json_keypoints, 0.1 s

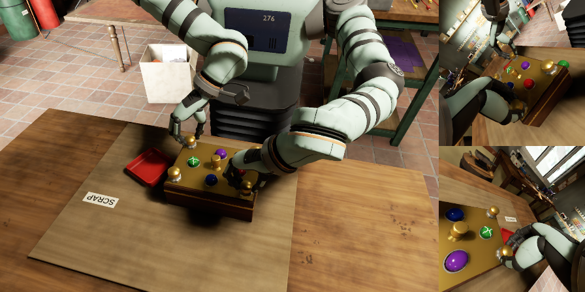R 505 -76 115, 0 0 -100, 59 -81 0, 19, tips 12 24 104, 20 55 105, 5 55 105. L 606 74 114, 1 0 -100, 15 99 0, 19, tips 13 -24 104, 20 -55 105, 5 -56 105. Base. Camera 947 119 558, -68 -20 -70, -26 97 -2
{"right": {"points": [505.4, -76.3, 235.2, 493.6, -60.8, 115.2, 516.5, -92.1, 115.1], "thumb": [12.5, 23.6, 104.1], "index": [20.0, 55.2, 105.0], "middle": [5.2, 54.7, 104.5]}, "left": {"points": [605.2, 74.7, 234.0, 608.8, 93.8, 114.0, 602.8, 55.0, 114.0], "thumb": [12.6, -23.7, 104.3], "index": [20.0, -55.5, 105.1], "middle": [5.3, -55.8, 104.8]}, "base": [0.0, 0.0, 0.000]}

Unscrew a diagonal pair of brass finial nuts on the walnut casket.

{"right": {"points": [505.6, -75.7, 234.7, 497.1, -67.8, 114.7, 513.4, -84.0, 114.7], "thumb": [14.5, 36.6, 100.1], "index": [19.0, 48.2, 103.0], "middle": [5.2, 49.7, 102.5]}, "left": {"points": [604.8, 74.8, 234.4, 605.3, 86.5, 114.3, 605.4, 62.8, 114.4], "thumb": [13.6, -31.7, 102.3], "index": [19.0, -50.8, 103.6], "middle": [5.3, -53.3, 104.0]}, "base": [0.2, 0.2, 0.000]}
